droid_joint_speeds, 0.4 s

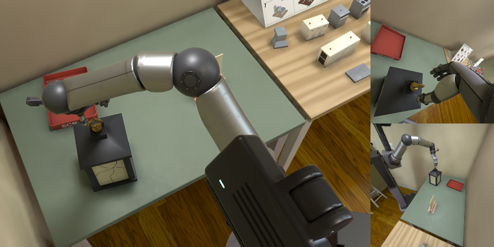R joints 147 27 13 87 -62 -80 120, 503 -324 1126, 1 9 -100, -17 -98 -9, 60, tips 13 4 105, 18 76 106, 3 77 105, -10 76 102. Torso joints 837. Base. Camera 158 178 2002, 10 -50 -86, -98 -18 -1

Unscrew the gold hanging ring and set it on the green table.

[-0.03, 0.00, -0.01, 0.01, -0.01, 0.04, 0.01, 0.33, -0.003, -0.018, 0.000, 0.000, 0.004, 0.000, 0.000, -0.008, 0.000, 0.000, -0.003, 0.000, 0.000, 0.000, 0.000, 0.000]
